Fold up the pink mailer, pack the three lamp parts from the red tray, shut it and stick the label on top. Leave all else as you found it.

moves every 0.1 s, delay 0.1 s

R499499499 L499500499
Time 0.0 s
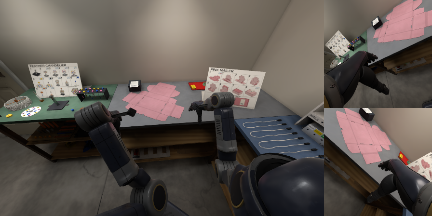C543 R553619362500600500473500596096t515488623i521606624m504606625r487607622l472604602e572624286 L450606329500600500527500404096t515512623i521394624m504394625r487393622l472396602e492607263 E484542

B502500498
B509502494
B518503488
B527504481
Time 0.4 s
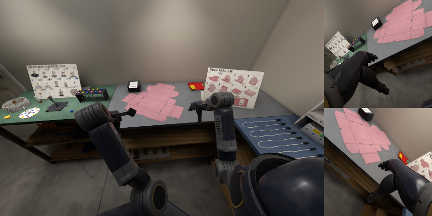C543 R553619363500600500473500596096t515488623i521606624m504606625r487607622l472604602e571624287 L450606330500600500527500404096t515512623i521394624m504394625r487393622l472396602e492607264 E484542

L498501502 B535505475
B542507471
B547507467
B551508464
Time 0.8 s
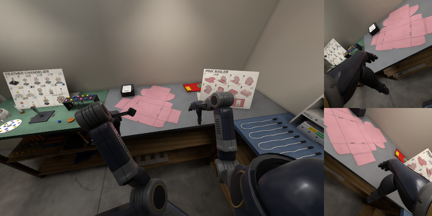C543 R553619363500600500473500596096t515488623i521606624m504606625r487607622l472604602e572624287 L450606330500600500527500404096t515512623i521394624m504394625r487393622l472396602e492607264 E484542

B554508462
B556508460
B557508460
B556508461
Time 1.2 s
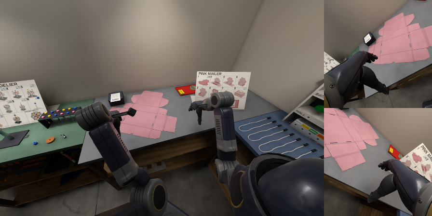C543 R553619362500600500473501596096t515488623i521606624m504606625r487607622l472604602e572624286 L450606330500600500527500404096t515512623i521394624m504394625r487393622l472396602e493607263 E484542

R500499498 L500499498 B553507462
B550507465
B545507469
B538506473
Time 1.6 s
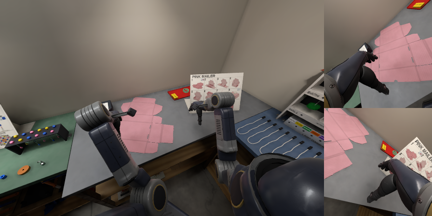C543 R553619362500600499473501596096t515488623i521606624m504606625r487607622l472604602e572624285 L450606329500600500527500404096t515512623i521394624m504394625r487393622l472396602e493607263 E484542

B531505478
B523504483
B515503489
hold
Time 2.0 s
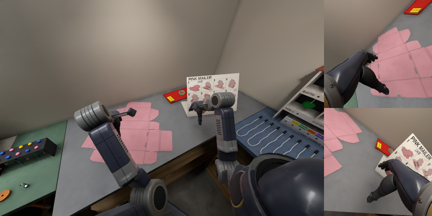C543 R553619361500600499473501596096t515488623i521606624m504606625r487607622l472604602e572624285 L450606329500600500527500404096t515512623i521394624m504394625r487393622l472396602e493607262 E484542

hold
hold
hold
hold
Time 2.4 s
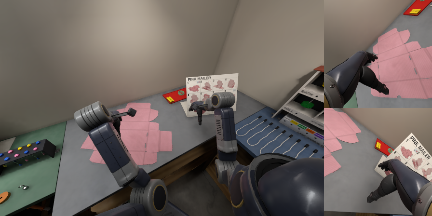C543 R553619362500600500473500596096t515488623i521606624m504606625r487607622l472604602e571624287 L450606329500600500527500404096t515512623i521394624m504394625r487393622l472396602e492607264 E484542

hold
hold
hold
hold
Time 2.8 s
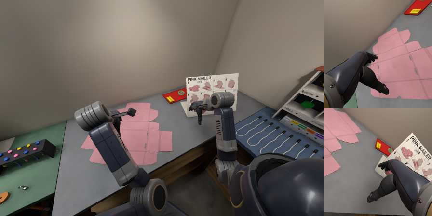C543 R553619362500600499473501596096t515488623i521606624m504606625r487607622l472604602e572624286 L450606329500600500527500404096t515512623i521394624m504394625r487393622l472396602e492607263 E484542

hold
E501500
E515504
E539511
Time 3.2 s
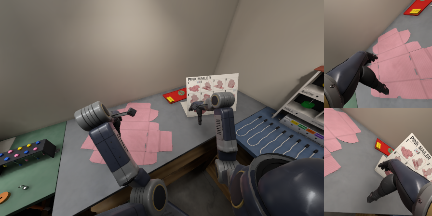C543 R555619361500600500474501597096t515488623i521606624m504606625r487607622l472604602e573624285 L452606330500600500526500403096t515512623i521394624m504394625r487393622l472396602e493607263 E485543

E559517
E560518
E541512
hold
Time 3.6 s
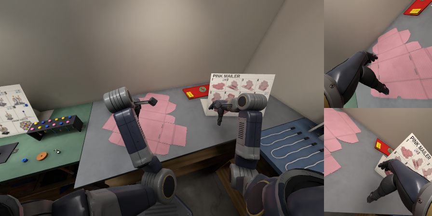C547 R585618346500600499497501600096t515488623i521606624m504606625r487607622l472604602e584622268 L477604340500600500503500400096t515512623i521394624m504394625r487393622l472396602e502605266 E498547

hold
hold
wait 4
Li499500500m500508500r500502501
Li497500500m500530494r500525500l501510505
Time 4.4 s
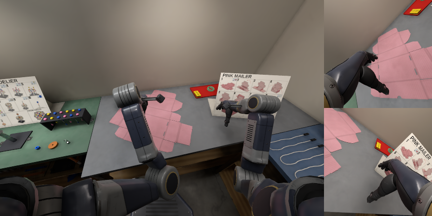C547 R588618344500600499500501600096t515488623i521606624m504606625r487607622l472604602e585622266 L480604341500600500500500400096t515512623i521394624m504394625r487393622l472396602e502605266 E500547

Li495500500m501553474r501555484l504540505
Li495500500m502551453r502559458l507562483
Lm502530457r502538446l506552457
Lm501509475r501513462l503524456
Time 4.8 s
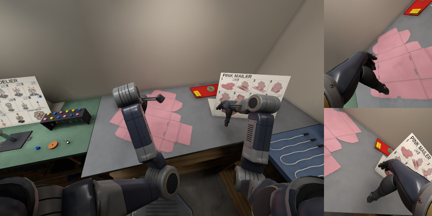C547 R588618344500600499500501600096t515488623i521606624m504606625r487607622l472604602e585622266 L480604341500600500500500400073t515512623i516395624m505453590r489455594l477450598e502605266 E500547

Lr501502484l500502475
Lr501500496l500499491
Ll501500496
Lr500500499l501500498
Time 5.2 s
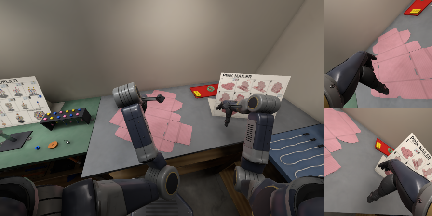C547 R588618344500600499500501600096t515488623i521606624m504606625r487607622l472604602e585622266 L480604341500600500500500400072t515512623i515395624m506456575r490460567l478461562e502605266 E500547

Ll500500499
Ll500500499
Rm500498500
Ri498500500m500481499r500489501l500498501
Ri496500500m500456485r500458494l502476507
Ri495500500m502445462r502437467l506446496
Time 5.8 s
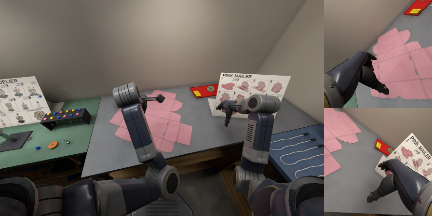C547 R588618344500600499500501600096t515488623i520606624m504594625r487600622l472602603e585622266 L480604341500600500500500400072t515512623i515395624m506456575r490460566l479461560e502605266 E500547

Rm502459456r503449447l507439468
Ri498500500m502482469r502476456l505461455
Rr501496479l501489465
Rm500499493l500501483
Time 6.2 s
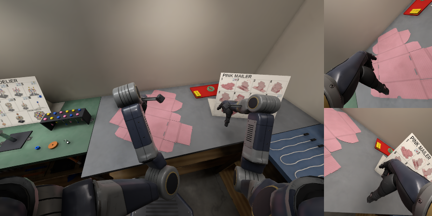C547 R588618344500600499500501600071t515488623i516604624m506544580r490539572l479538570e585622266 L480604341500600500500500400072t515512623i515395624m506456575r490460566l479461560e502605266 E500547

Rr500500498
Rr500501496l501500497
hold
Rr500500498
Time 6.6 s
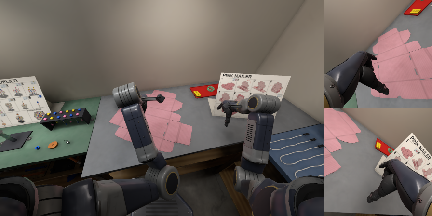C547 R588618344500600499500501600072t515488623i516605624m506544575r490540568l479539560e585622266 L480604341500600500500500400072t515512623i515395624m506456575r490460566l479461560e502605266 E500547

Rr500500499
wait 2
R484502492501496500500t500501500i500499500 L488506498501507500500t500497501i500503501
R469506485501492500500t500509503i500491503m500500498r500500499l500500499 L478512497501515499500t500496501i500506502
R463507482501491500500t500503501i500498501m500500499r500501500 L473514497501517499500t500496501
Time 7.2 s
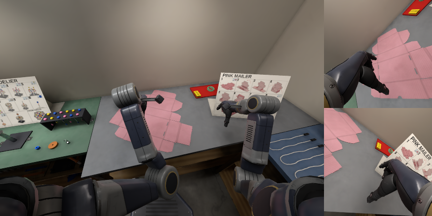C547 R583619342500600500496500600070t515489623i516604624m506544575r490540566l479539560e581624263 L476606340500600500492500400070t515511623i515396624m506456575r490460566l479461560e499607268 E500547

R464507482501491500500t500508501i500492501 L474514497501517499500t500495501i500507501
R465508482501491501500t500504500i500497500m500500501 L475514497501518499500t500494500
R466508482501491501500i500494500l500500501 L476514497501518499500i500504500
R466507483501491500500t500503499i500498498 L475514497501517499500t500496500i500503500
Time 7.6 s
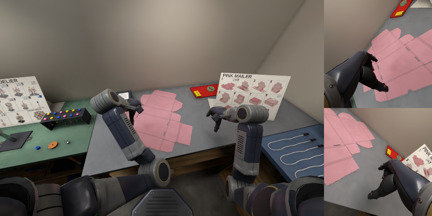C547 R568622335499600502482498598056t515497625i516593627m506543574r490541566l479539559e574629256 L466613340501600502465502406058t515504625i515404626m506456575r490460566l479461560e493610274 E500547

R465507483501492500500t500504500i500498498r500499500 L475514497501517499500t500495500i500504500e483501518
R464508482501491501500t500504500 L475514497501517499500t500494500e482500518
R466508482501491501500t500505499i500494491 L475513498501517499500t500494499i500506496e484495520
R466507482501491501500t499505497i499496493 L473513498501517500500t500495496i500503497e504467532
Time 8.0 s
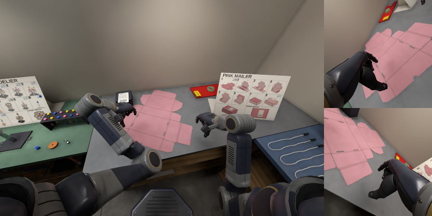C547 R553626327498600504469496595051t515501624i516590625m506544574r490540566l479539560e566632248 L455619339503600502442504418050t515498624i515409626m506456575r490460566l479461560e485610282 E500547

R466507482501491500500t500505494i500496492 L475514498501517500500t500495493i500505493e516441542
R466508483501491500500t500504493i500497492 L479514497501518500500t500497493i500504492e506440541
R466508483501491501500t500506491i500496493 L477514496501518500500t499495491i500508487e489453536
R466508483501492501500t500506491i500496493 L475514497501518500500t500495491i500504492e477465530
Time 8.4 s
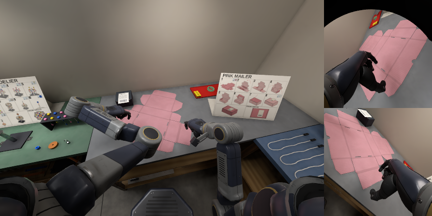C547 R537629320497600505456494590040t515508618i516582614m506544574r490540566l479539560e558633240 L444626338505600503423506437040t516491617i515417617m506456575r490460566l479461560e486586300 E500547

R465507482501491500500t501509490i501495495 L475514498501518500500t500494492i500504493e473475524
R466509483501491500500t501505494i501495497 L476516499501518500500t501494494i501504497e469486519
R469511487501492501500t501503496i501496498 L479518502501517500500i501504498e469495514
R478515495500493501500t500505499i500496500 L486519506501513500500t501496498i501504499e476497509
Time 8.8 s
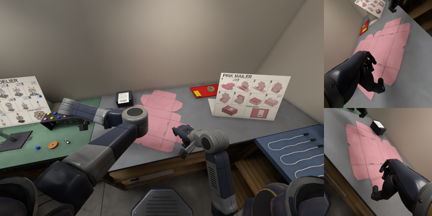C547 R524633314497600506446493584029t516517608i516577608m506544574r490540566l479539560e555633233 L435632338507600502410507457030t516485608i516422608m506456575r490460566l479461560e477579308 E500547

R488519503500495500500t500505499i500496499m500500499r500500499l500500499 L493520510501508500500t500498499i500501499e483497506
R498524514t500503500i500498500m501500500r500501500 L500524517501504500500t500495499i500505499m500501498r500500499l500500499e488501503
R505526520t501503499i501495499m500500499r500501499 L505525520t500498500i500502500m500500499r500499500l501500500
R506517514t501509498i502490497m500500497r500500497l501500498 L505515513t500497499i500504499m500500499r500500499l500500499
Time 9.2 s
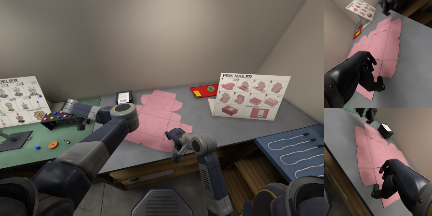C547 R518643317496600506439493579022t516521607i517572607m506544574r490540566l478539559e553633230 L432643344508600502405508471022t516479606i517427607m506456574r490460566l479461559e468580310 E500547

Rt500499500i500499500m499500500r500499500l501500500 L503504504t501492498i501508497m500500497r500500497l500500498
Rt500497500i499504501m500500501r500500501 Lt500501500i500501500m500500501r500500501l500500501
Rt500495501 L500499498t500502501i499497502r500500501l500500501
Rl500500501 Lm500500502
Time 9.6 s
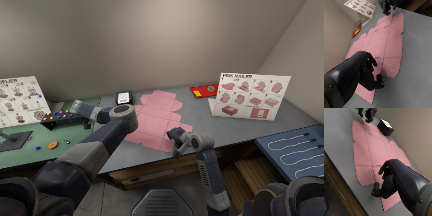C547 R519646319496600506440493579020t517522606i517571607m506543574r490540566l479539559e553633230 L433646347508600503405508471017t516476605i517432606m506456573r490460565l479461559e467580310 E500547

hold
R500506500 L500505499i500499500
R500517499 L500516498
R500520499 L499520497
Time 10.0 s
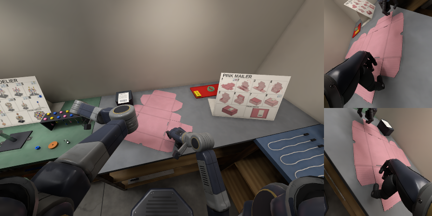C547 R519647319496600506440492579022t517521606i517572607m506544574r490540566l479539560e552633229 L432647347508600503405508471021t516479606i517428608m506456574r490460566l479461559e467581310 E500547

R501514499 L499514498500499500500
R501509499 L500508499
R501507499 L501506499
R500505499 L501504499
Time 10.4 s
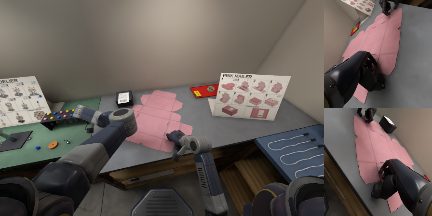C547 R519654319496600506440493579022t517521606i517572607m506544574r490540566l479539560e549632225 L432654346508600503405508470022t516479606i517427608m506456574r490460566l479461559e466585309 E500547

L501502499
hold
hold
R499501500500499501500 L501501499
R497500500i500501501 L502500498t501500501
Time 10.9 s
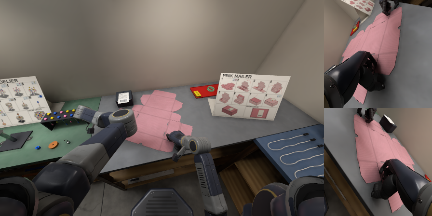C547 R519655319495600506440492579022t517521606i517572607m506544574r490540566l479539560e550632226 L432655347508600503405508470022t516479606i517427607m506456574r490460566l479461559e466585309 E500547

R496500501t500500501 L503500498
R496500500 L504500498
R496500500 L505500497e504497500
R496500500 L504500497
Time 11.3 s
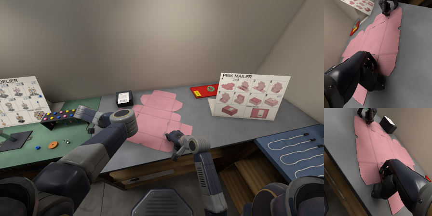C547 R517654320495600506439492579022t516521607i517573608m506544574r490540566l479539560e550632226 L433654346508600503405508470022t516479606i517427608m506456574r490460566l479461559e467584309 E500547

R496498500 L503498498
R497496500t501501500 L503496499
R497494500 L503494499t503499499
R498492499t502502499i500499500 L505492497500500500500t503498499
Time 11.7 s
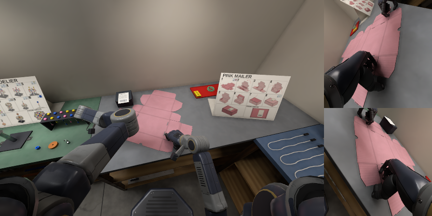C547 R517654320495600506439492579024t515520608i517573608m506544574r490540566l479539560e551632227 L434654346507600503405508470023t515480608i517427608m506456574r490460566l479461559e468583309 E500547

R505494500501498500500t503503498 L510494493500498500500
R512497501501496500500t503504498 L514497489500496500500t503497498
R515499501500495500500 L517499487500495500500
R515499502500495501500t504505498 L518499487499495499500t504496498
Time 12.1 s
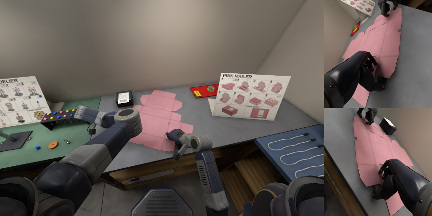C547 R521652321495600507436492576024t515519607i517572608m506544574r490540566l479539560e552632229 L437652343506600503406507466024t516481607i517427608m506456574r490460566l479461559e475583307 E500547

R515499502500495501500 L518499487499495499500
R515499501500495500500 L518499486500495499500t504495498e520495493
R515499501500495500500t504505498 L518499486500495499500
R514499502500495500500t504505498 L518499487500495499500t504494498
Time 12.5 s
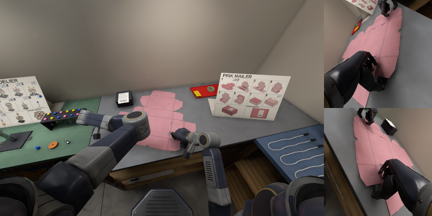C547 R528652322495600506430492571023t515520607i517572608m506544574r490540566l479539560e553633232 L443652337507600504409508459024t516481607i517427608m506456574r490460566l479461559e482582304 E500547

R514499502500495501500t504506498 L518500487500495500500
R514499502500495501500 L519500487499495500500
R513500502500495500500t504505499 L519499487499495499500
R513499502500495500500 L520499487500495499500t505493498
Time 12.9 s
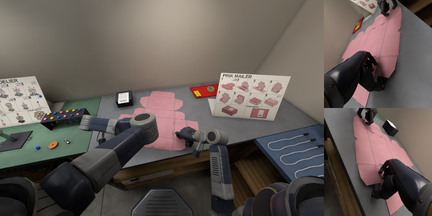C547 R536652323494600506425492566022t516521606i517572608m506544574r490540566l479539560e555633236 L449652332506600504412507452023t516480607i517427608m506456574r490460566l479461559e490581300 E500547

R512499502500495500500t505505499 L520499487500495499500e519493489
R512500502500495500500 L520499488500495499500e518490490
R513499502499495500500t505506498 L520499488500495499500
R511500501499495501500 L519500488500495499500t505492497
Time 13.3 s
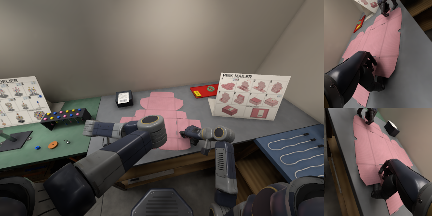C547 R543652325494600505420492560022t517521606i517572608m506544574r490540566l479539560e559633241 L456652327506600504416507446023t516480607i517427608m506456574r490460566l479461559e497578295 E500547

R506502500 L513502492
R501504499 L506503497t505492497
R501503499 L499502499
R504498499 L495498500
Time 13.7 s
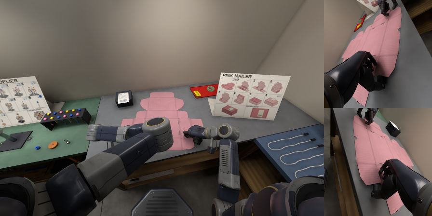C547 R547653325493600505418492557021t517521606i517572608m506544574r490540566l479539560e560633242 L458653325506600504418507443021t517478605i517427608m506456574r490460566l479461559e499578294 E500547

R504480500 L495481501t503495499
R502465503t501503500 L498465504e503480504
R501469516t498499501e527494526 L500469516t499502502
R500482529t496496502 L500482529t497505502
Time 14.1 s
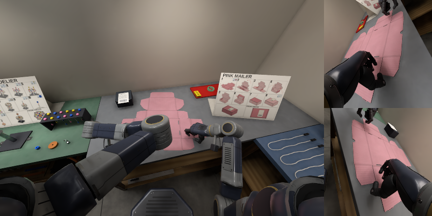C547 R548644327493600505418492557016t521526605i517572608m506544574r490540566l479539560e567632249 L457643327506600505418508443015t521472604i517427608m506456574r490460566l479461559e499573296 E500547

R500492539t497495501 L499492539t496506502
R498497545 L499498545e488495511
R499498546t499498500 L500499546e486495512
R499498546501500500500 L500498546e484497512
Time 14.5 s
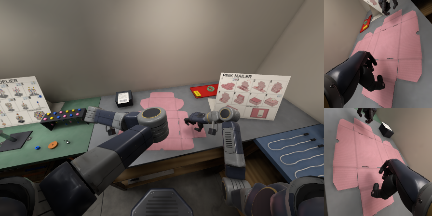C547 R548641342493600504418492557021t517522606i517572608m506544574r490540566l479539560e575628261 L457641342506600504418507443021t517478606i517427608m506456574r490460566l479461559e495571299 E500547

R499498546 L500498545e482499512
R499499546 L500499546e478501513
R499499547 L499500547e474502514
R499501546 L499501545e472501514
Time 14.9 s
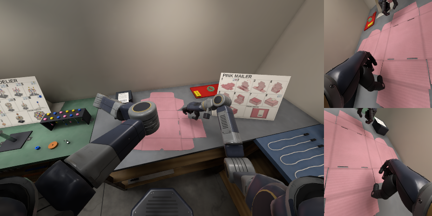C547 R548640366493600504418493557022t517521606i517572608m506544574r490540566l479539560e580615282 L457640366506600504418507443022t517479606i517427608m506456574r490460566l479461559e484570306 E500547

R499511534 L500511533
R499520520 L500519520
R500515508 L500514508
L500504501
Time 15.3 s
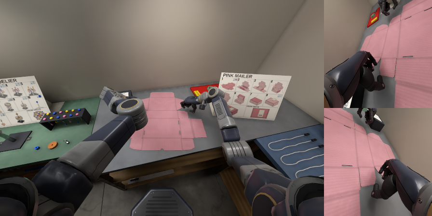C548 R548645379493600504418492557022t517521606i517572608m506544574r490540566l479539560e578610289 L457645379506600504418507443022t517479606i517427608m506456574r490460566l479461559e476573309 E500547

hold
hold
hold
hold
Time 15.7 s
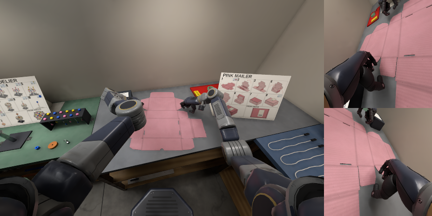C548 R548646380493600505418492557022t517521606i517572608m506544574r490540566l479539560e578610289 L457646380506600504418508443022t517479606i517427608m506456574r490460566l479461559e476573309 E500547

hold
L499499498
hold
hold
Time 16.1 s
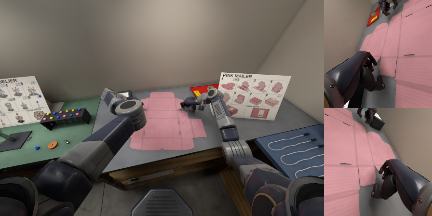C548 R548646380493600505418492557022t517521606i517572608m506544574r490540566l479539560e578610289 L457646379506600504418508443022t517479606i517427608m506456574r490460566l479461559e476573309 E500547

hold
Le498506499
Le499517496
Le499525493
Le497526493
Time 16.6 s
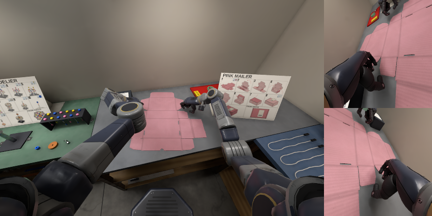C548 R548646379493600505418492557022t517521606i517572608m506544574r490540566l479539560e578610289 L457646379506600504418508443022t517479606i517427608m506456574r490460566l479461559e476580307 E500547

R499499499 Le495525493
Le493525492
L499500499e491524492
Le489522492
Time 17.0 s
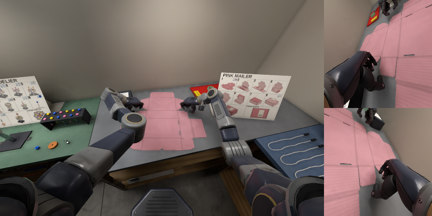C548 R548646379493600505418492557022t517521606i517572608m506544574r490540566l479539560e578610289 L457646379506600504418507443022t517479606i517427608m506456574r490460566l479461559e474591303 E500547

Le487521492
Le486520492
Le485519493
Le484517493
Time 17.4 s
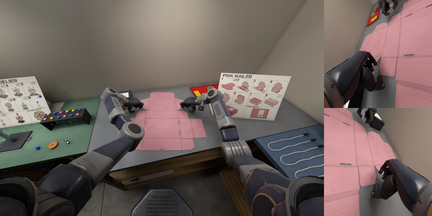C548 R548646380493600505418492557022t517521606i517572608m506544574r490540566l479539560e578610289 L457646379506600504418507443022t517479606i517427608m506456574r490460566l479461559e468600300 E500547

Le483516493
Le482514493
Le481512494
Le480511494
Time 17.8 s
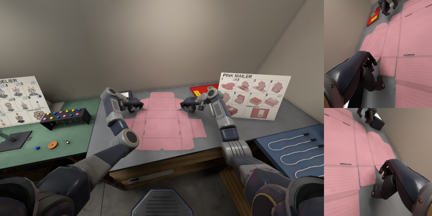C548 R548646380493600505418492557022t517521606i517572608m506544574r490540566l479539560e578610289 L457646379506600504418507443022t517479606i517427608m506456574r490460566l479461559e461607296 E500547

Le480510494
Le480507495
hold
hold
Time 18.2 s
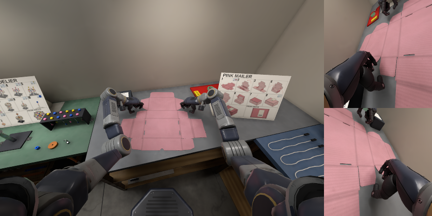C548 R548646380493600505418492557022t517521606i517572608m506544574r490540566l479539560e578610289 L457646379506600504418507443022t517479606i517427608m506456574r490460566l479461559e454611294 E500547

hold
R502510498 L502510500
R503520497500501500500 L503519502
R501517498 L502517501
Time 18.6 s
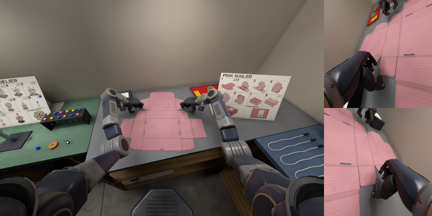C547 R548648379493600504418492557022t517521606i517572608m506544574r490540566l479539560e578610289 L458648380506600504418508443022t517479606i517427608m506456574r490460566l479461559e454611294 E500547

R500510499 L501510500
R500506499 L500506499
R500505499 L500505498
hold
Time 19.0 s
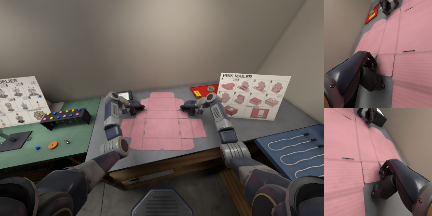C548 R549654379493600504419492558022t517521606i517572608m506544574r490540566l479539560e577612288 L458654380506600504418508443022t517479606i517427608m506456574r490460566l479461559e454611293 E500547

hold
R499501499i500501500
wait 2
R499500499
R498500499 L502501499
R496499499 L503500499
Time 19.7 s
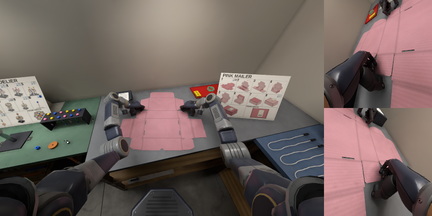C547 R549655379494600505419492558022t516521606i517572608m506544574r490540566l479539560e577612288 L458654380506600505418508443022t517479606i517428607m506456574r490460566l479461559e454611293 E500547

R495499499 L504500499
R496499499 L504500499
R496499499 L504500499
R496497499 L504498499
